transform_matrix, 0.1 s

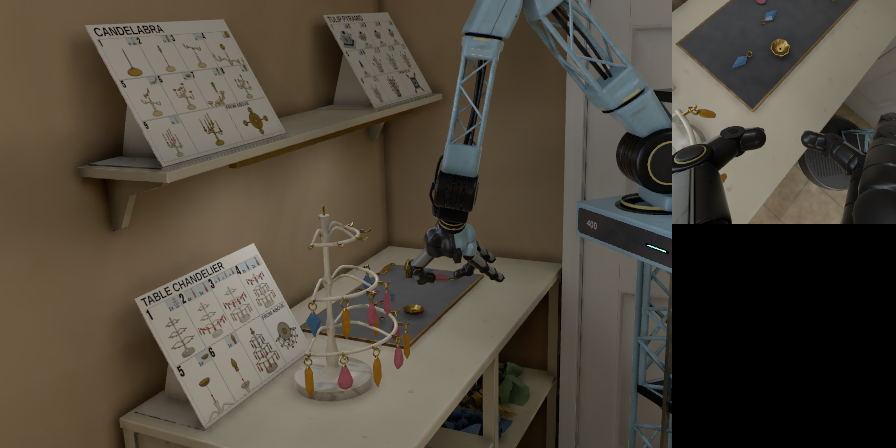R 451 -227 194, -12 -48 -87, -99 16 5, 42, tips 0 -34 158, 30 122 159, 0 31 160, -30 122 159. Base. Camera 1190 1318 788, -29 -92 -26, -95 31 -5
matrix: -0.112 -0.987 -0.118 0.451 -0.862 0.156 -0.483 -0.227 0.495 0.047 -0.868 0.194; gripper: 0.042; thumb: 0.000 -0.034 0.158; index: 0.030 0.122 0.159; middle: 0.000 0.031 0.160; ring: -0.030 0.122 0.159
base: 0.000 0.000 0.000

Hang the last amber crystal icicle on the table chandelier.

matrix: -0.331 -0.913 -0.241 0.420 -0.818 0.404 -0.409 -0.267 0.470 0.062 -0.880 0.184; gripper: 0.043; thumb: 0.000 -0.035 0.158; index: 0.030 0.126 0.156; middle: 0.000 0.032 0.160; ring: -0.030 0.125 0.157
